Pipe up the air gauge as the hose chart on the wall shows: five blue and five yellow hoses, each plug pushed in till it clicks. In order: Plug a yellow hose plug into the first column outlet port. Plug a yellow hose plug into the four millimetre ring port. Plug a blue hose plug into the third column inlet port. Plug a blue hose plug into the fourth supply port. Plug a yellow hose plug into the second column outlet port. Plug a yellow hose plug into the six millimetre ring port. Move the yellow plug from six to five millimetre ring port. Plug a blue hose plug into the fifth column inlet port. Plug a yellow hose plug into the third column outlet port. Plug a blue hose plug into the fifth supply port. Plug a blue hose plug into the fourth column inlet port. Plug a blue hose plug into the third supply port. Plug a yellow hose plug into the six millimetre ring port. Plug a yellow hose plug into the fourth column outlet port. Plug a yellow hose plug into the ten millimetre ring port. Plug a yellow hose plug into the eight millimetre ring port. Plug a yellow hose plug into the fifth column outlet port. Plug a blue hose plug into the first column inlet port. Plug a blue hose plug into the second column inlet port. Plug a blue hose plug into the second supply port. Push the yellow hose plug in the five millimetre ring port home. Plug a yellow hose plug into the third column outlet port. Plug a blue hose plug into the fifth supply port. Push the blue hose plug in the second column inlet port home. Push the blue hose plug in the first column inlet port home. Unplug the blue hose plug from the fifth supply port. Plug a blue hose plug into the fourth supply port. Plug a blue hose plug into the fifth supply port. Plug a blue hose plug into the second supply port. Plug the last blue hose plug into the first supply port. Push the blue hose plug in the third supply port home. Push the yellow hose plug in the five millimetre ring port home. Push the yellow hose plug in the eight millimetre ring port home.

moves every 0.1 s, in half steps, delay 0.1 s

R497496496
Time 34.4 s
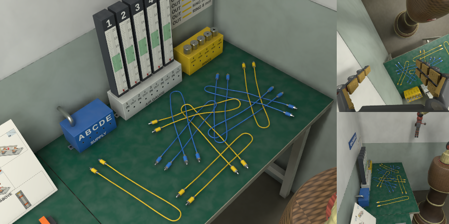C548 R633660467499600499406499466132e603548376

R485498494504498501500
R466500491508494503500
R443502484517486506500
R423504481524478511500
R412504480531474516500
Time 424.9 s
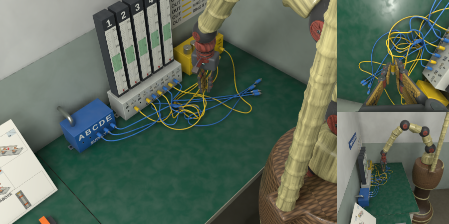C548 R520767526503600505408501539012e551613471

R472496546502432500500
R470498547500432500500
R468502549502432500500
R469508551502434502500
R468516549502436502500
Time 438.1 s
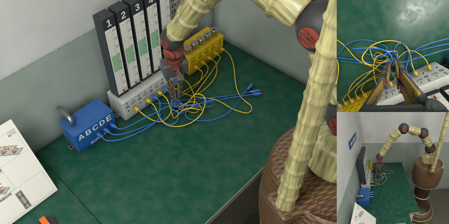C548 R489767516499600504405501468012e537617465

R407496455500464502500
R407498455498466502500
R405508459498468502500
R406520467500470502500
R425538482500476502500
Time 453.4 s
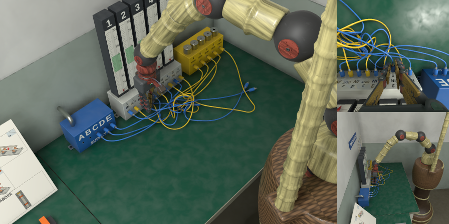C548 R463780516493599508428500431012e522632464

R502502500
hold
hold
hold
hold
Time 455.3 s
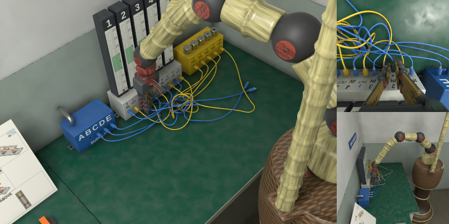C548 R461782518492599508429500430012e521635466

R491494511
R488490514
R484490518
R483490521
R484490518
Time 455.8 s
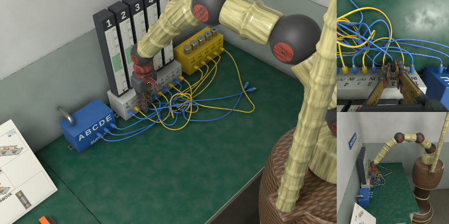C548 R460782520493600507429500430012e520637467

hold
R497492505505500503500
R504494497
R505496495
hold
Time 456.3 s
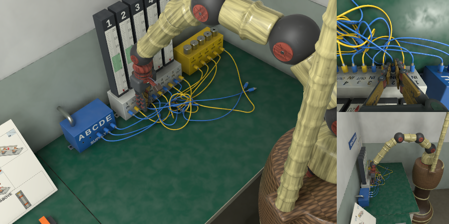C548 R459782520492599508429500430012e520638467

hold
hold
hold
hold
hold
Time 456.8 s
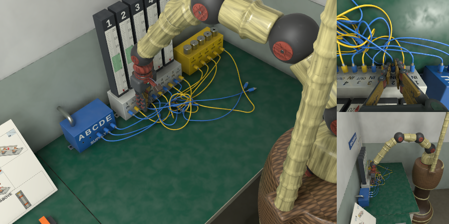C548 R459782520492599508429500430012e521637466

hold
R506494497500500500510
R506494497500500500506
hold
hold
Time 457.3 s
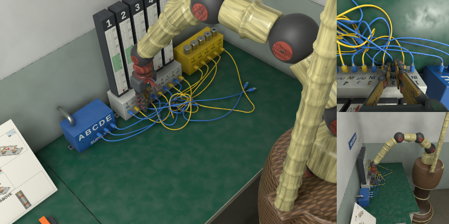C548 R459782520492599508429500430014e521637466

R502496498
hold
hold
hold
hold
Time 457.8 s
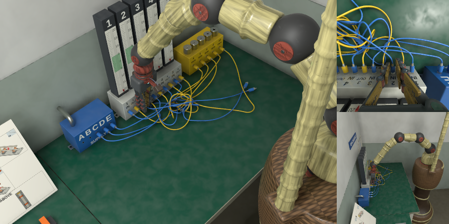C548 R459782520492599508429500430018e521637466

hold
hold
hold
hold
hold
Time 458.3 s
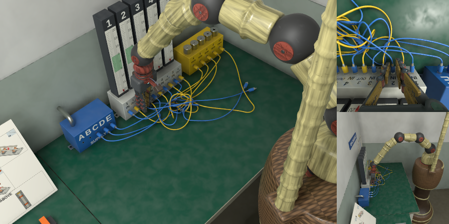C548 R459782520492599508429500430018e521637466

hold
hold
hold
hold
hold
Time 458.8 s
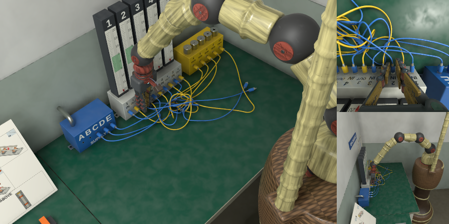C548 R459782520492599508429500430018e521637466

hold
hold
hold
hold
hold
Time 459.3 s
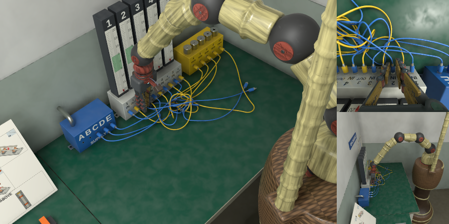C548 R459782520492599508429500430018e521637466

hold
hold
hold
hold
hold
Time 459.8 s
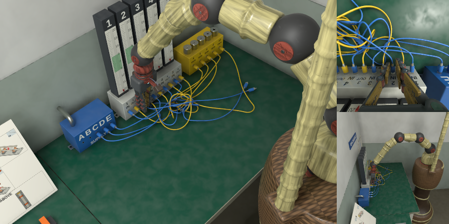C548 R459782520492599508429500430018e521637466

hold
hold
hold
hold
hold
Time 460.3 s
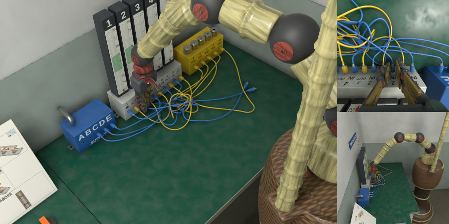C548 R459782520492599508429500430018e521637466

hold
hold
hold
hold
hold
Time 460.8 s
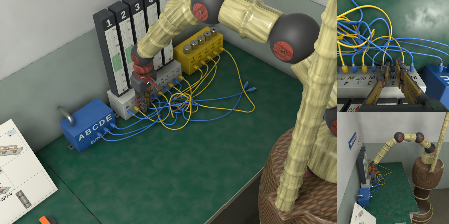C548 R459782520492599508429500430018e521637466

hold
hold
hold
hold
hold
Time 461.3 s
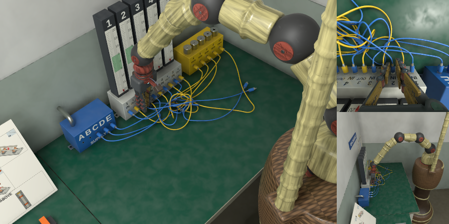C548 R459782520492599508429500430018e521637466

hold
hold
hold
hold
hold
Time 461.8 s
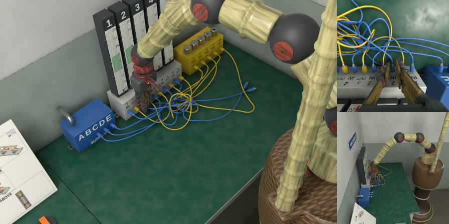C548 R459782520492599508429500430018e521637466

hold
hold
hold
hold
hold
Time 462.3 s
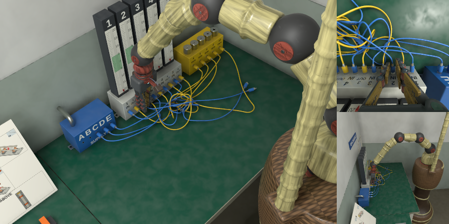C548 R459782520492599508429500430018e521637466

hold
hold
hold
hold
hold
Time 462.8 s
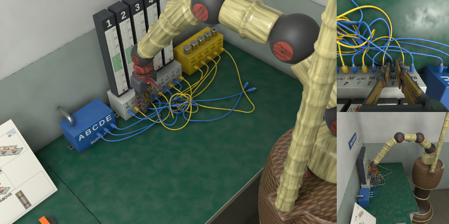C548 R459782520492599508429500430018e521637466

hold
hold
hold
R506470499
R512444502500500500514
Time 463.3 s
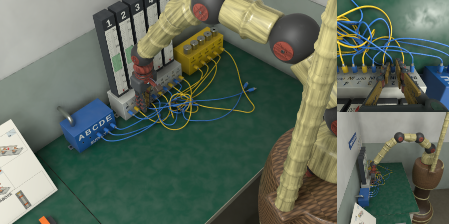C548 R460782520492599508429500430018e521637466

R530428510500506500500
R555432515500514500500
R580450523498522500500
R597472531498528498500
R606490534498534498500
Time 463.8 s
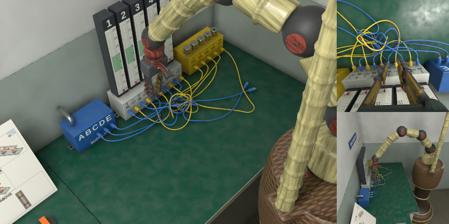C548 R473766524493599509421500439032e529623466

R604496534498536498500
R603496532498538498500
R603496530498540498500
R603496530498540498500
R603496532497540496500
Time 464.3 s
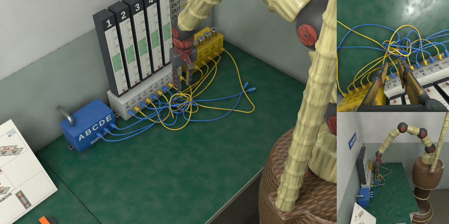C548 R501766533496600508404499471032e543617471

R601496532500542498500
R601498530498542498500
R601498530498540498500
R601496532498540498500
R603496530498538498500
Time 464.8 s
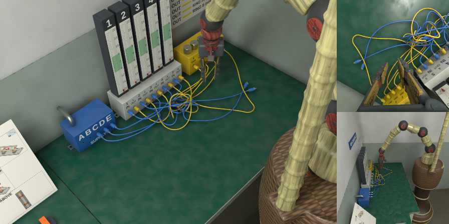C548 R528766542500600507400500509032e556615478

R605496532500538500500
R605498532500536500500
R605502532498532498500
R595516529498526498500
R580530525500520500500
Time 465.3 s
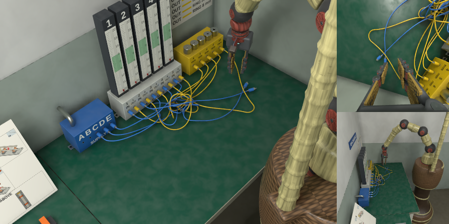C548 R556767550502600504409500541032e571614484

R548540513502512500500
R519540503
R504524497
hold
hold
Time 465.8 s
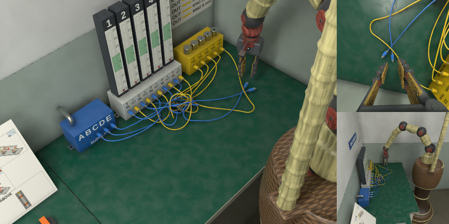C548 R565776553502600504412500548032e577621489

hold
hold
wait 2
R500496498
hold
hold
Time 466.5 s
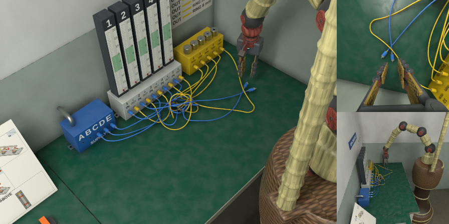C548 R565776553502600505412500547032e577621489

R500498498
hold
R505506503500500500489
R514522512500498500500
R517540520
R517554522500498500500
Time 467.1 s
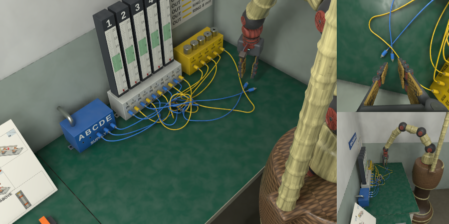C548 R566779555502600504412500547032e577624491

R514552516
R509540505
R499522492
R487506480
R482498470
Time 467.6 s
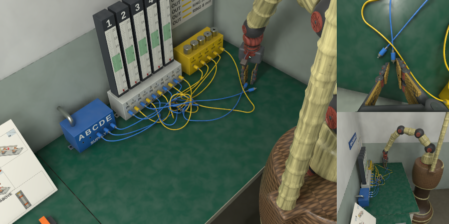C548 R568791557502600504411500546021e578634496

R481498464
R483498464
R485498466
R490498475
R497500490
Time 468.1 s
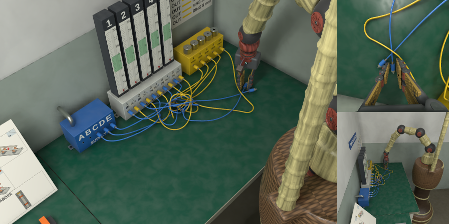C548 R563791548503600505411500546021e574631493

R502500498498500500500
hold
R502500500
hold
hold
R502498500500500500479
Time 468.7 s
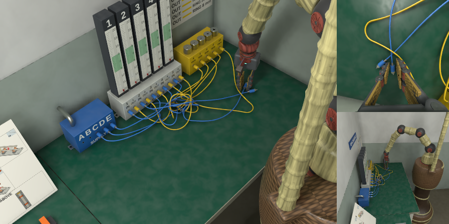C548 R563791548502600504411500546021e574631493

hold
hold
hold
hold
hold
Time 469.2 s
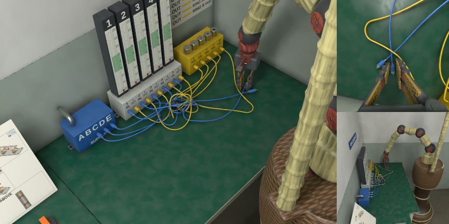C548 R563791548502600504411500546017e574631493

hold
hold
hold
hold
hold
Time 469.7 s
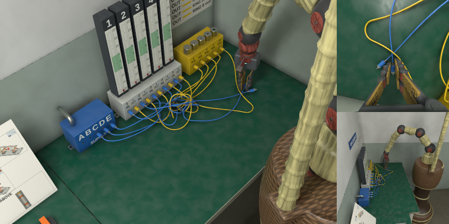C548 R563791548502600504411500546012e574631493

hold
hold
R503482518
R502466542
R502460574
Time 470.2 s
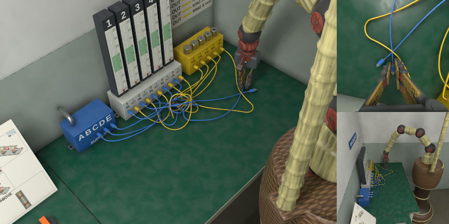C548 R563789551502600504411500546012e574631493

R505462592
R504452584
R498438557502498500500
R483428508504492499500
R463428465502488500500
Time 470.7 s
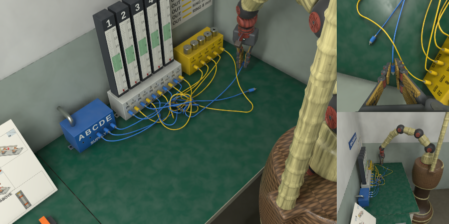C548 R563776570502600504411500545012e577631496

R436450436502484498500
R415476429500482498500
R403494431498480500500
R404498433498480500500
R407498430498478500500
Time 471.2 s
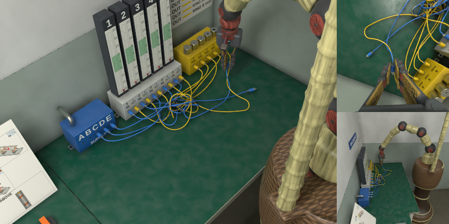C548 R542767554502600506405501530012e567619486

R407496430500476502500
R408494432500476502500
R408496432500476502500
R408498432498476502500
R408498432498474502500
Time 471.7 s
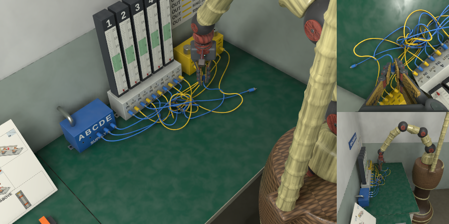C548 R516767536501600507400501508012e552616476

R408498432500474502500
R410496432500474502500
R410496432500474502500
R410496434500474502500
R408496434500474500500
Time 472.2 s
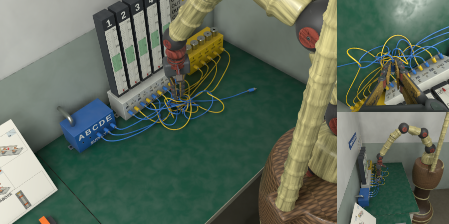C548 R491768518500600507401501483012e538617466

R408496434498474502500
R410496432498474502500
R410496432500474502500
R408496432500474502500
R408496432500476502500
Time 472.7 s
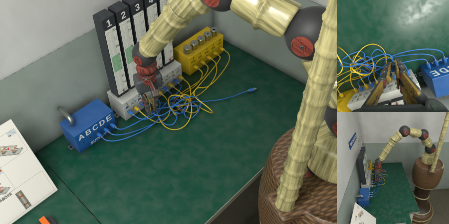C548 R465768500498600507409501460012e525620455

R408496434500478502500
R408496434500478502500
R408496432498478502500
R408496432498478502500
R406504436500480502500
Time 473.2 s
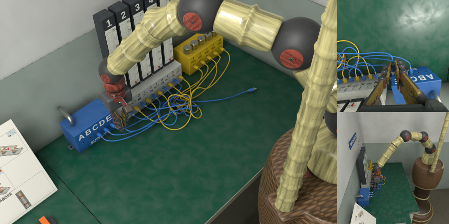C548 R438768483496600507419501441012e512626444

R409518444500482502500
R424540464500486502500
R444554488501490504500
R468550504
R485534510
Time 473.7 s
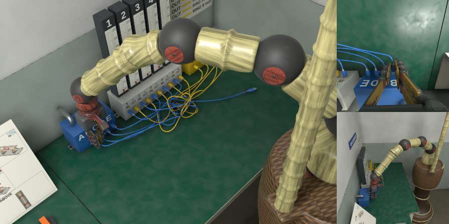C548 R417778473496600506428501431012e500643438

R497516508
R502502502
hold
hold
hold
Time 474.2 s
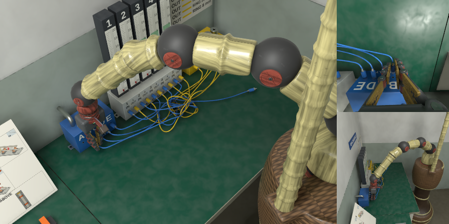C548 R416782475494600507428500431012e499648439

hold
hold
R504494499
hold
hold
hold
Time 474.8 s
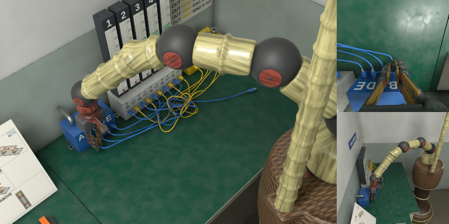C548 R416782475494600506428500431012e499648439

R499494504498500500500
R495494511498498500500
R494494513
R491494511
R489492510
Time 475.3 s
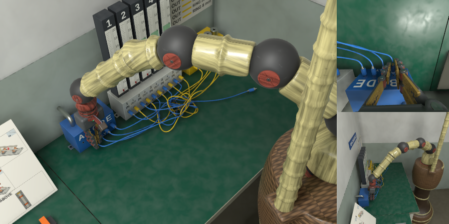C548 R415781477495600505428500430012e499650441

R490490514
R488490516
R485488520
hold
R490490514
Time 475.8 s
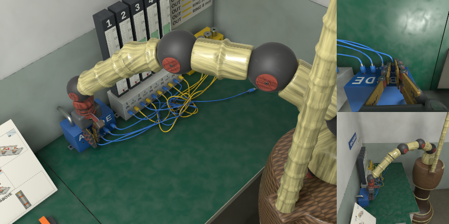C548 R413781478496600504429500430012e498654442

R501492504
R506494497
R507494495
hold
hold
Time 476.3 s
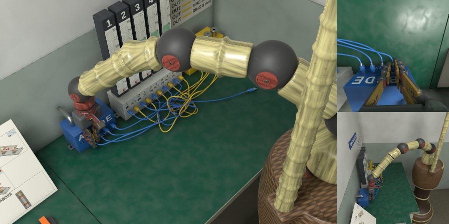C548 R413782478494600505429500430012e498652441

hold
hold
hold
R508494497500500500510
R508494497500500500506
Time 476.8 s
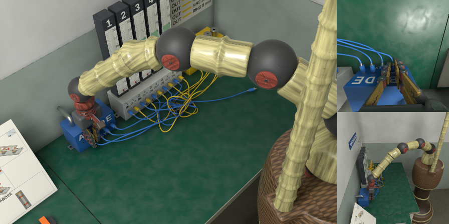C548 R413782478494600505429500430012e498652441

hold
hold
hold
hold
hold
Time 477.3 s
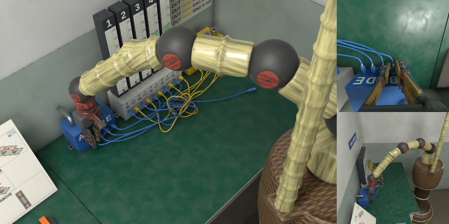C548 R414781478494600505429499430018e498651441

hold
hold
hold
hold
hold
R506470501
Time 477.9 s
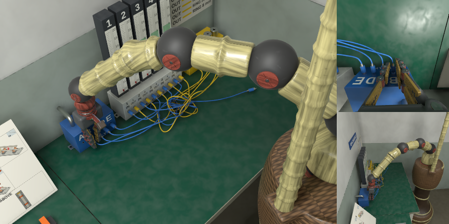C548 R414781478494600505429500430018e498651441

R513444504500502500514
R534426513500508500500
R562434522500516498500
R584452535500524500500
R599474541498528500500
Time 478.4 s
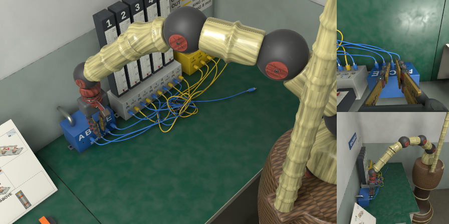C548 R422768482494600506423500436019e504638442

R605490544498532498500
R603494544500536498500
R603498542500538498500
R603496540500540498500
R601496540500540498500
